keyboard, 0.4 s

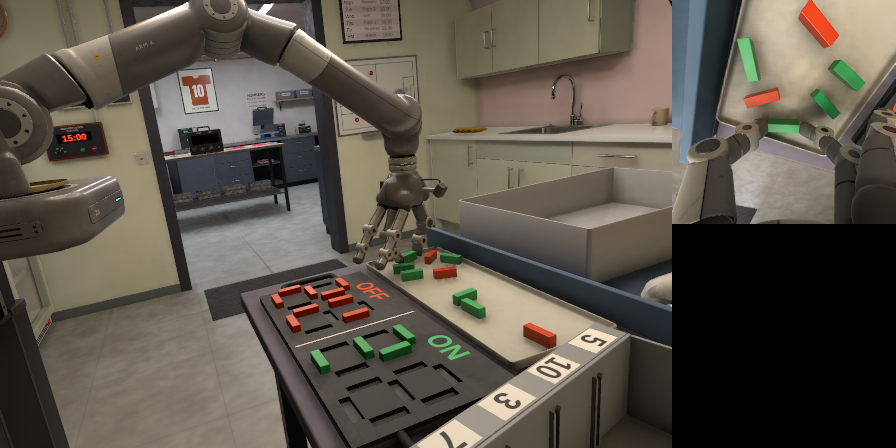R 123 305 912, -3 100 -3, -76 -4 -65, 40, tips 0 -33 176, 30 117 164, 0 30 177, -30 119 162. Camera 337, -3 24 97, 99 11 0

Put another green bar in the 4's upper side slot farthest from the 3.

> r9 s1 x15 index 0 -2 1 ring 0 -8 6
